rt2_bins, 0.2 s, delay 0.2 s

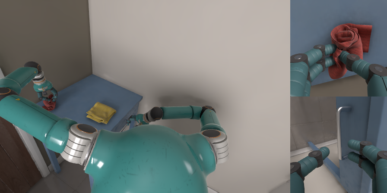R 424 35 781, 30 49 -82, 43 70 57, 30, tips 0 -24 146, 12 23 146, -12 23 147. L 542 548 855, 12 -13 -98, -43 88 -17, 1, tips 0 8 143, 12 -11 146, -12 -11 146. Base. Camera -223 123 1530, 78 -16 -60, -8 -98 16

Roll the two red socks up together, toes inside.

0 128 128 128 128 128 128 194 128 128 128 128 128 128 128 128 128 119 140 121 121 120 133 255 128 128 128 128 128 128 128 128 128 128 128 128
